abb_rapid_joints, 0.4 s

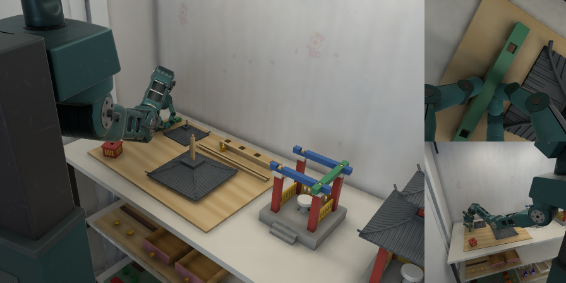R joints -15 52 55 26 -73 118, 697 190 27, 26 -9 -96, -32 -95 0, 8, tips 0 -24 152, 6 3 154, -5 3 153. Torso joints 513. Base. Camera -465 -523 732, 79 36 -50, 42 -91 2
MoveAbsJ [-15.0,52.3,54.6,25.9,-72.6,118.0], vmax, fine, tool0;
g_MoveTo 8.3;
Set_thumb [0.0,-24.5,151.8];
Set_index [5.8,3.3,153.6];
Set_middle [-5.4,3.1,153.0];
Set_torso [512.5];
Set_base [0.0,0.0,0.0];

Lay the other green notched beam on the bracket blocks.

MoveAbsJ [-15.0,52.2,53.6,26.1,-71.7,117.4], vmax, fine, tool0;
g_MoveTo 8.2;
Set_thumb [0.0,-16.5,148.8];
Set_index [-9.2,-4.7,144.6];
Set_middle [8.6,-4.9,145.0];
Set_torso [546.8];
Set_base [-0.1,0.0,0.0];
